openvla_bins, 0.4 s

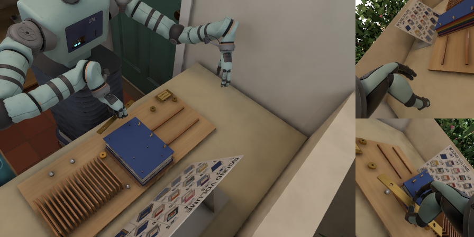R -230 -9 945, -11 61 78, 84 48 -26, 7, tips 15 24 91, 16 49 92, 5 38 53. L 182 -169 1039, -10 62 78, -19 -78 59, 60, tips 13 -3 104, 18 -76 105, 4 -76 105. Base. Camera 858, 10 -61 -78

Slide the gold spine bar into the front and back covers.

157 136 115 135 83 70 0 128 128 128 128 128 128 128 128 128 128 128 128 128 128 128 189 128 128 128 128 128 128 128 128 128 128 128 128
